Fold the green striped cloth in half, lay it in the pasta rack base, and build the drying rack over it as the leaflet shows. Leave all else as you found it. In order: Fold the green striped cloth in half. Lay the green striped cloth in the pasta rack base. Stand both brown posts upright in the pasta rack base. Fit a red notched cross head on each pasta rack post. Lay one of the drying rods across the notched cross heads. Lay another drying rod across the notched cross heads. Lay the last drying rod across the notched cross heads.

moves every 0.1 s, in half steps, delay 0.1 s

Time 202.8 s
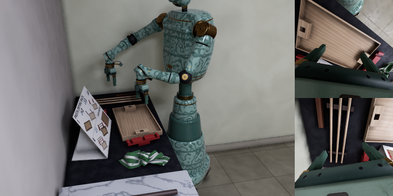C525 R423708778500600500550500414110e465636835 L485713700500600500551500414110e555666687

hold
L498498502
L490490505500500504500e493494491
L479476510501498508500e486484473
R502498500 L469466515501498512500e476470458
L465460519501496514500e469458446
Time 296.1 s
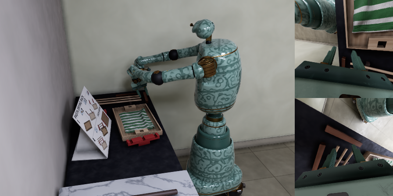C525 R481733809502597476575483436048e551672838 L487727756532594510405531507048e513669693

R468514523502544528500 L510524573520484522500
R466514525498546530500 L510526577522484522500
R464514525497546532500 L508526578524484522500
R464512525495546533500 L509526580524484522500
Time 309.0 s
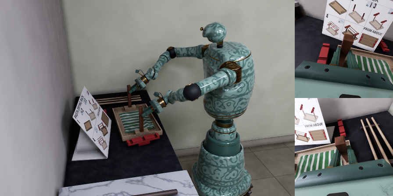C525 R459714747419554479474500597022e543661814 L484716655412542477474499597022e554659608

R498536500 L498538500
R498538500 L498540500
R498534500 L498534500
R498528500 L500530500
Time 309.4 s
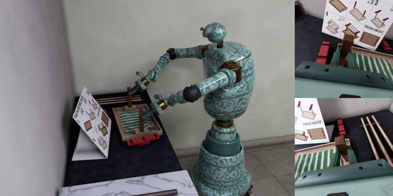C525 R459718747418554479474500597022e543663813 L484720655412542477474500597022e554662609

hold
R500522498 L500524500
hold
hold
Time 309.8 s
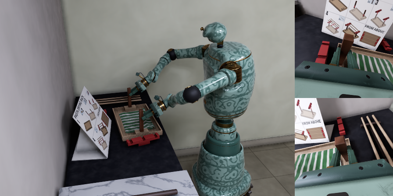C525 R459719747418553479475500597022e543664813 L484721655412541477474499597022e554663610

hold
R500524500
R500528500
hold
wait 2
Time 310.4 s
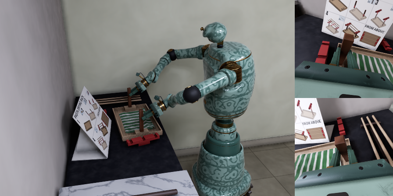C525 R459719747418553479475500597022e543665813 L484721655412541476474499597022e554663610

R500522498 L500520502
R500518498 L500516502
R500510500 L500508502
R500504500 L500502500
R500500500 L500498500
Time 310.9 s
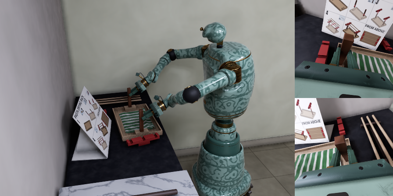C525 R458719747419554479475500597022e543664813 L484721655413543477474500597022e554662609

R502496500 L500496502
L502494502
hold
hold
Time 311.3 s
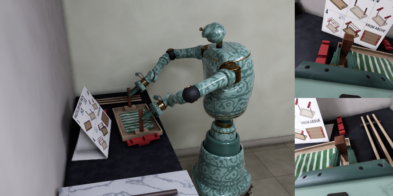C525 R458719747419555479474500597021e543664813 L484721655413544477474500597022e554662609

hold
hold
L502498500500500500500
hold
hold
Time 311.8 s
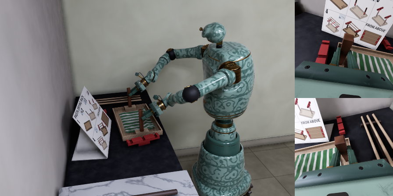C525 R458719747419555479475500597021e543663813 L484721655414545477474500597022e554661609

hold
R502496500500500500524 L504498502500500502524
hold
hold
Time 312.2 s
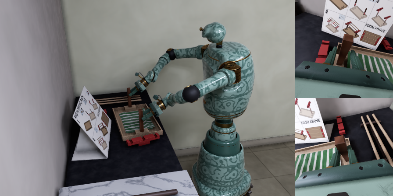C525 R458719747419555479475500597039e543663813 L484720656413544477474499597046e554661609

hold
hold
hold
L502498500
R504490500 L502490500
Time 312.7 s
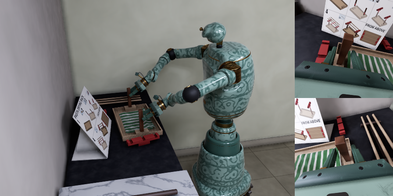C525 R458719747419555479475500597045e543663813 L484721655413544477474499597046e554662609

R506476501 L504476500
R508454501 L510454501
R512434503 L514432503
R512424505498500496500 L517422493501500494500
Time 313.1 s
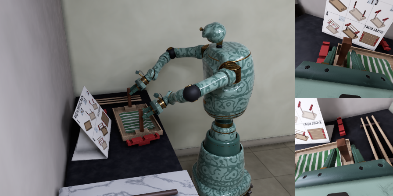C525 R459712747419555479475500597045e544658815 L485714656413544477474499597046e555657606

R510430505497502492524 L518424478503498484524
R504444506497504488500 L519432460504498474500
R500462504495506484500 L520444446505500465500e544430454
R496476504495506486500 L518458448505500467500
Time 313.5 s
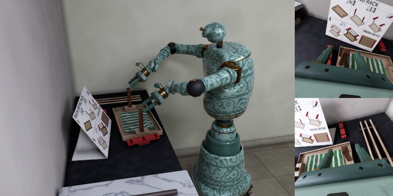C525 R461700748422559479476503597069e544651817 L488700652418553477474501596070e560648600

R498486502497504490500 L513470465504500476500
R498494502 L507484483
L503494494502500496500
hold
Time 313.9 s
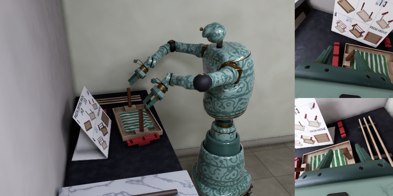C525 R461697748426564480479507598069e544648816 L491693644429567480475502597070e566640595

R502498498500500500500
L500500500
hold
hold
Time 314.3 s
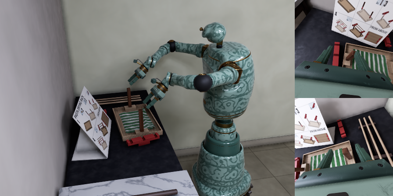C525 R461697748426564480479507598069e544648816 L491694643429568480475502597070e567640594

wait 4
B502498502
B505496504
L500500502 B508494507
R498502502 B510492510
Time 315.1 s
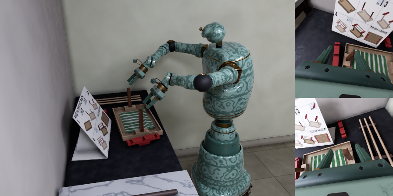C525 R459696748426564479479507597069e542648816 L490694643429568479474502597070e566640595

B513489513
B516487515
B518485516
B521484518
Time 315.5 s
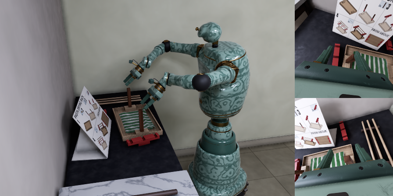C525 R452697745427564476475507597069e533648817 L487694642430568477470502595070e565640596

B522482520
B524481522
B525480523
B526480524
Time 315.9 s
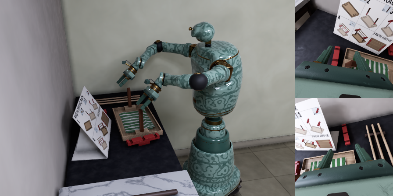C525 R438697741429564471468507595069e513648818 L480694640432568472464502593070e561640600

B526480524
B526479524
B526479524
B525480523
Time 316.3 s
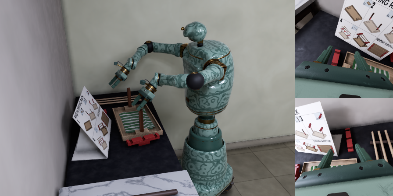C525 R425697734431564466462507592069e494648816 L474694637434568467457502590070e557640603

B524481522
B523482521
B521483520
B519485517
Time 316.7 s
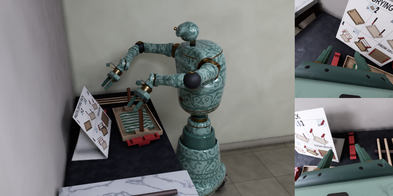C525 R413697728433564462456507590069e477648814 L469694634436568463452502587070e554640605

B517487515
L502498500 B514489513
B511490511
B509492508
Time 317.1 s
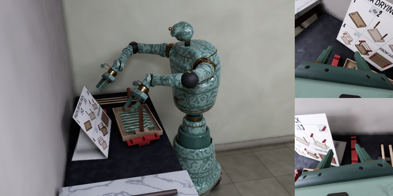C525 R407697724435564460453507588069e469648813 L465694632438568461448502586070e552640606

B506495506
hold
hold
hold
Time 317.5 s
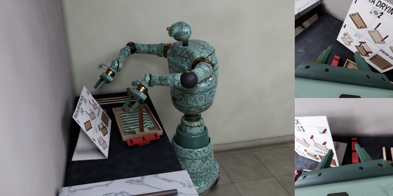C525 R404697723435564459452507587069e464648812 L464694631438568460447502585070e551640607

hold
hold
hold
hold
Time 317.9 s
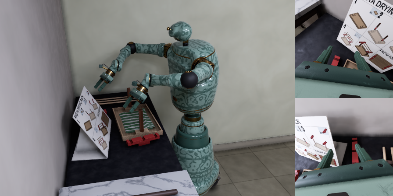C525 R404697723435564459452507587069e464648812 L464694632438568460447502585070e551640607

R498508502500500496500 L506510501504502496500
R494522504501502492500 L514524503507504491500
R491546507503504486500 L526548504515506483500
R485564511504506480500 L536570503522508474500
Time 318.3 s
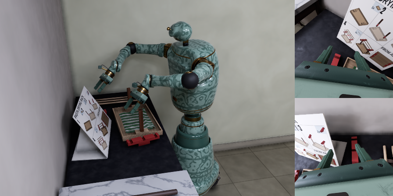C525 R404700723437567460453508588069e464648811 L466697632441572464449501586070e552641606

R481578516506508473500 L545584504525510468500
R479584516506508471500 L549590508527512466500
R479586516508508471500 L553592508529514463500
R481584516508510471500 L553590508531514465500
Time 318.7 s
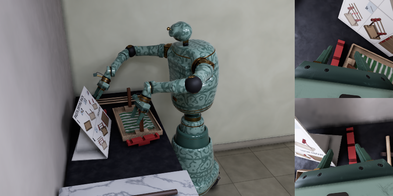C525 R399717726449579465460514590069e463652806 L476715633457589482456496590070e556646604

R483580513508510473500 L549584508529512467500
R483572513506508477500 L543574506526512472500
R487552511505506484500 L533552505518508478500
R493532509503504490500 L522532504511506487500
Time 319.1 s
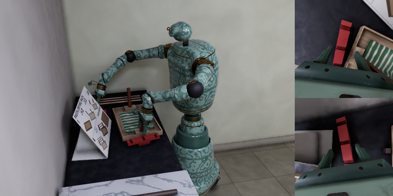C525 R395733729463589472468516593069e462660796 L485732634478597504462488592070e558652603

R498512504 L510514503505502494500
hold
R500498500500500500500
L502498500
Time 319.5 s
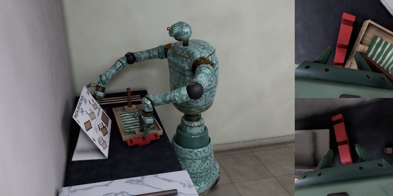C525 R395736730466590473470516594069e462663793 L487735635482598508463486592070e558654603

hold
R502500500 L502500500
R500506498 L502508500
R496516494 L502518498
R491528489 L502532498e488510505
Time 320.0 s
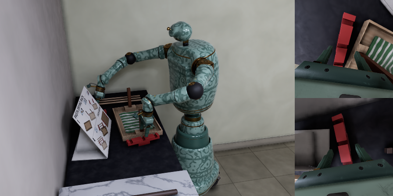C525 R395736729466590473470516594069e462663792 L487736634482598508463486592070e558655603

R487538483 L500544498
R485540483 L496548500
R485540485 L496544502
R487534489 L494536504
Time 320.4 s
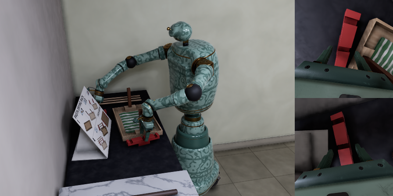C525 R391745726466590473470516594069e464671782 L487746634482598508463486592070e555659605

R491528493500500502460 L496530504500500500460
R494516497500502502460 L498518500500500500460
R498506498500502500460 L500506500500500500460
R500500500500500500461 L500502500500500500490
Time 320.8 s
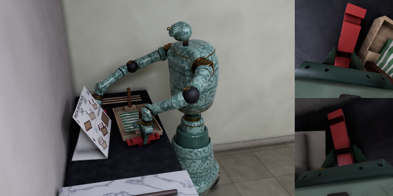C525 R390750725465590474470516594039e466675776 L486751635483598508463486592039e554662606

L500502500500500500490
L500502500500500500490
hold
R500500500
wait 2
R502488502 L502488500
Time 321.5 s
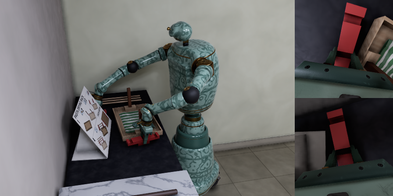C525 R390750725465590474470516594039e466675775 L486751635483598508463486592039e553662606

R504470502 L502470500
R506440505e480452544 L502440500
R513420507 L506420500
R529414510502502498500 L506418500498500500500
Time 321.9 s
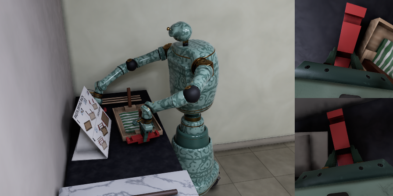C525 R390742725465590474470516594039e463666784 L486743634482598508463486592039e556656604

R549422508504504498500 L504432502498502498500
R573432506506506498500 L502450502498504498500
R591442507506506498500e498432554 L502464502496504498500
R601446506508506497500 L502470502
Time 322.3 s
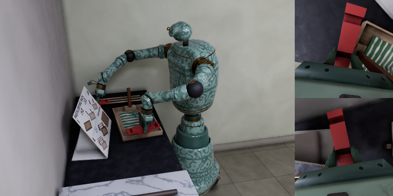C525 R400728726465591477473514595039e461657794 L487731634483598507464488592039e558652603

R603448506508508497500 L500472502496502498500e494480502
R603448506508508497500 L500472500496504498500e494478502
R603448508508508497500 L500472502496504498500
R603448508508506497500 L502468504496504498500
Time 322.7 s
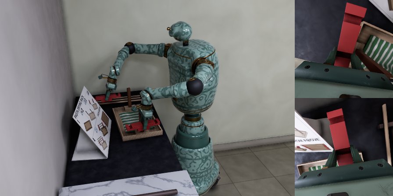C525 R421717727465592483478510597039e462644802 L487725635484599504466491594039e558648603

R601446510508504497500 L500456506496506498500
R599446514508500501500 L502438506494506499500
R598448518506496503500 L505420508494506499500
R594448522506492505500 L507412507492508497500
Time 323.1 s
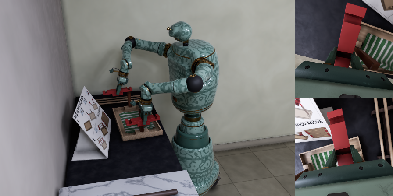C525 R444705729464592489480504598039e465631805 L487714636485599501470495595039e558641604

R588452523506492505500 L507412507492508497500
R566464517504494506500 L505430508494506497500
R541476511502496504500 L504456506
R520488504 L500480502
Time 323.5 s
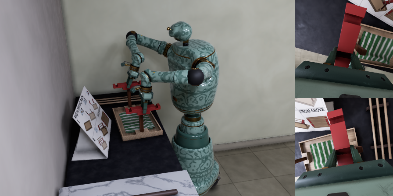C525 R459697733461591490476501597039e467624806 L488699637487599497474500597039e558635605

R508494501502498500500
R502498500 L500498500
hold
hold
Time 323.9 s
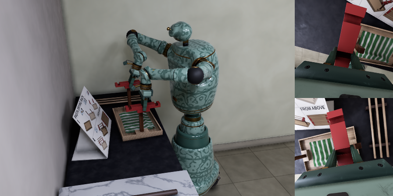C525 R461696734460591490474499597039e468623806 L488696637487599497474500597039e558634605

R499500506 L499500508
R497502512 L498502518e489490507
R494504525 L493504535
R491506535 L488504551
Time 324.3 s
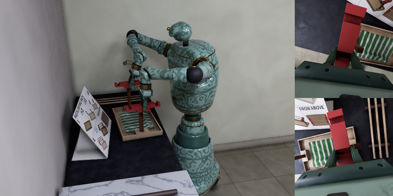C525 R461697735460591490474499597039e468623807 L488697640487599497474500597039e557633605

R487508541500500498500 L485506559
R488510543e512514549 L485508561500500498500
R489510537 L488510551
R494512527 L491512537
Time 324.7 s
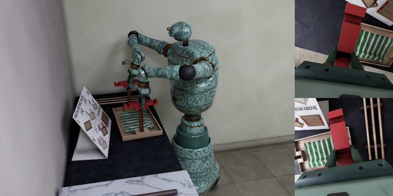C525 R458699744461592490474500597039e470627816 L484699652489599496474501597039e549631610

R499516514 L496516520
R500518504 L499518508
R500518500 L500518502
R500516500 L502516500
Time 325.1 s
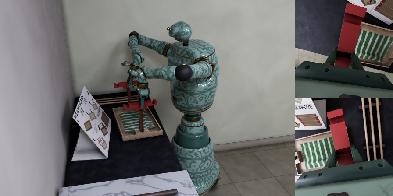C525 R457702746461592490474500597039e470629820 L483702656489599497474500597039e544632612

R502512500 L502512500
R502508500 L502508500
hold
hold
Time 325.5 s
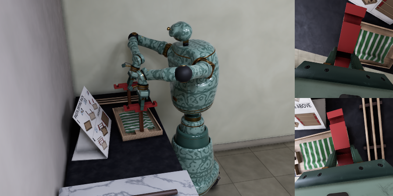C525 R458704746461592490474500597039e470631819 L484704656488599497474500597039e544634612

hold
R500506500 L502504500
R502508502 L502508500
R502514502 L502514500
R502520500 L502520500500500500500
R502524500 L502524500
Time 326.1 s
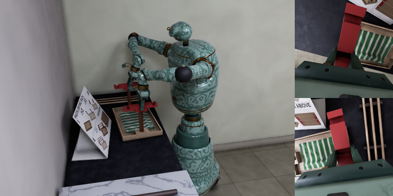C525 R458705746460591490474500597039e469632819 L484705656488599496474500597039e544635612

R502528500500500498500 L502528500
R500526502 L502528500
R500522502500500500500 L502524498
L502518498
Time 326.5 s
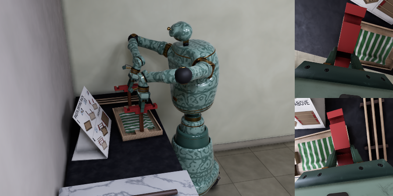C525 R458708746460591489474500597039e469633819 L484708656487599496474500597039e543636612

R500520500
R498520500
hold
hold
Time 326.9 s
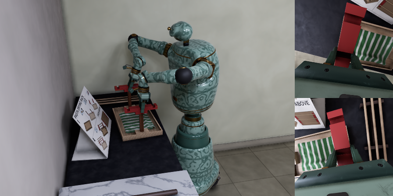C525 R458708746459591489474500597039e469634819 L484709656487599497474500597040e543636611

L500518498
L500520498
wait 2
R498516500 L500518498
R498514500 L500514498
R498508500 L500508498
R498502500 L500502498
R498500500 L500498498
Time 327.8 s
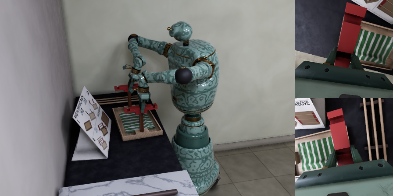C525 R458708746459591489474500597039e469634819 L484709656487599497474500597039e544637611

R498498500500500498500 L502496498500500500500
R500496500 L502496500
hold
hold
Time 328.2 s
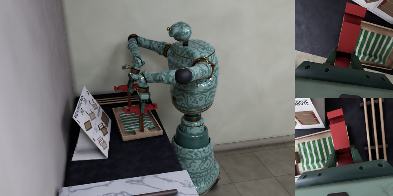C525 R458708746461591489474500597039e469633819 L484709656487599497474500597039e544636611

hold
R502498500500500500529 L500496500500500500529
hold
R502498502
hold
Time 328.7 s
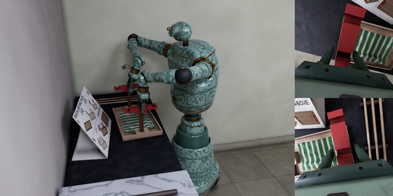C525 R458708746461591489474500597068e469633819 L484708656488599497474500597069e544636611

hold
hold
R502492502 L502492500
R506480501 L504478502
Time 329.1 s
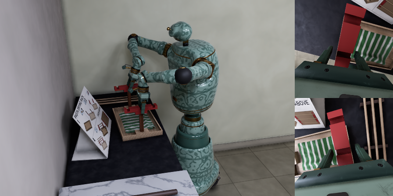C525 R458708746461591489474500597068e469633819 L484708656488599497474500597068e544636611

R510460503 L504458502
R516442505 L506440501
R516440505 L506438501e512460505
R512456503 L506452501
